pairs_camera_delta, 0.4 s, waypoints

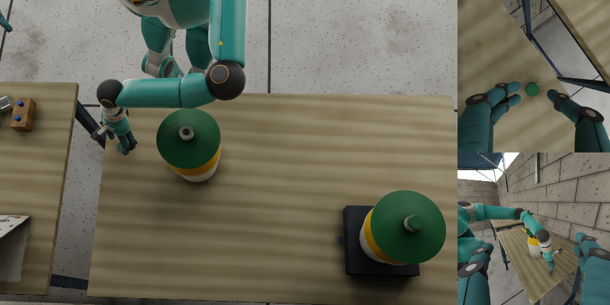R -489 -361 1126, 82 56 -14, -58 78 -26, 126, tips 0 -75 146, 12 74 147, -12 74 147. L -322 -31 1364, -12 49 86, -75 -62 24, 42, tips 0 30 146, 12 -28 146, -12 -28 146. Base. Camera 1318, -4 -32 -95

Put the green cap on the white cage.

R: position x=+0 y=+0 z=+0 | L: position x=+1 y=+8 z=+25 grip=+1 thumb thumb_x=+0 thumb_y=-1 thumb_z=+0 index index_x=+0 index_y=+0 index_z=+0 middle middle_x=+0 middle_y=+0 middle_z=+0
